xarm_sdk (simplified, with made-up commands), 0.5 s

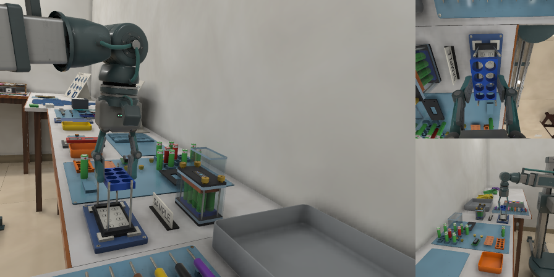R 214 -500 907, 0 0 -100, -2 100 0, 45. Base. Camera -307 -379 1086, 84 -50 -19, -50 -86 9
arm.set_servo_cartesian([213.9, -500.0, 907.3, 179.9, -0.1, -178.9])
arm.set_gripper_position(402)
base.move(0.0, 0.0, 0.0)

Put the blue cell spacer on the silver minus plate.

arm.set_servo_cartesian([214.5, -499.7, 846.2, 180.0, -0.2, -179.0])
arm.set_gripper_position(351)
base.move(-0.2, 0.0, 0.0)
